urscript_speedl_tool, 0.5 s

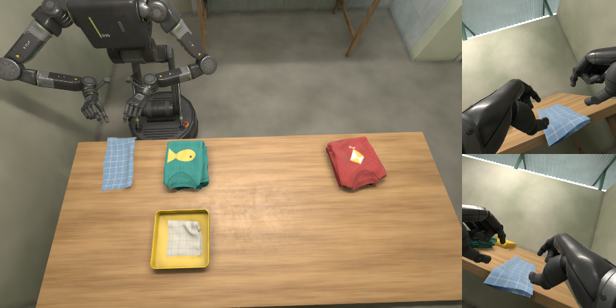R -607 985 634, 47 53 -71, 3 -81 -59, 25, tips 15 19 124, 15 75 125, 6 44 74, -10 40 66, -21 39 59. L -497 990 641, -40 54 -74, -3 80 60, 24, tips 15 -20 124, 15 -74 126, 6 -44 74, -10 -40 66, -21 -39 60. Base. Camera 1074, -1 91 42, 100 1 0

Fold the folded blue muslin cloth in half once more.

speedl(in_tool([-0.019, -0.043, 0.050, -0.18, 0.00, -0.08]), a=5) # right
rq_move(176) # right
set_thumb([0.000, -0.004, 0.000]) # right
set_index([0.000, 0.005, 0.000]) # right
set_middle([0.000, 0.000, 0.000]) # right
set_ring([0.000, 0.000, 0.000]) # right
set_little([0.000, 0.000, 0.000]) # right
speedl(in_tool([-0.019, 0.045, 0.054, 0.18, 0.02, 0.08]), a=5) # left
rq_move(172) # left
set_thumb([0.000, 0.006, 0.000]) # left
set_index([0.001, -0.008, 0.000]) # left
set_middle([0.000, 0.000, 0.000]) # left
set_ring([0.000, 0.000, 0.000]) # left
set_little([0.000, 0.000, 0.000]) # left
set_base([0.000, 0.000, 0.000])
